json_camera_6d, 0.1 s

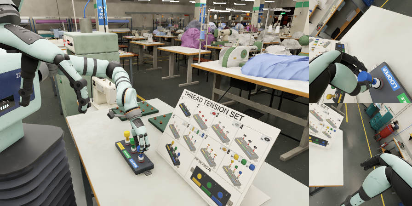R -153 -2 313, 1 93 37, 99 5 -14, 81, tips 13 -10 103, 18 89 104, 3 90 105. L -55 173 798, 2 93 36, -62 -27 74, 17, tips 13 -24 104, 21 -54 105, 4 -55 105. Base. Camera 1336, -1 -93 -37
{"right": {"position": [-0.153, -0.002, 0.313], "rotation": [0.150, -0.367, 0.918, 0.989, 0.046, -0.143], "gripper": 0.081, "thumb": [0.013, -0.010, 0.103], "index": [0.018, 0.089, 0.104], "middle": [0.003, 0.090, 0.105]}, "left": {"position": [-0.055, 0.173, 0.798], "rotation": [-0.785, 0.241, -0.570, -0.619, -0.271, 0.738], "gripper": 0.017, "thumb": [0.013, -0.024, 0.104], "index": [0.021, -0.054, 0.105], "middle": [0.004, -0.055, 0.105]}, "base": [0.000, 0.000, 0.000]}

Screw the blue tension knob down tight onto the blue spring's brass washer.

{"right": {"position": [-0.153, -0.002, 0.313], "rotation": [0.150, -0.366, 0.918, 0.989, 0.046, -0.143], "gripper": 0.081, "thumb": [0.013, -0.010, 0.103], "index": [0.018, 0.089, 0.104], "middle": [0.003, 0.090, 0.105]}, "left": {"position": [-0.054, 0.172, 0.799], "rotation": [-0.969, 0.098, -0.225, -0.246, -0.338, 0.908], "gripper": 0.003, "thumb": [0.013, -0.038, 0.100], "index": [0.019, -0.045, 0.103], "middle": [0.005, -0.047, 0.102]}, "base": [0.000, 0.000, 0.000]}
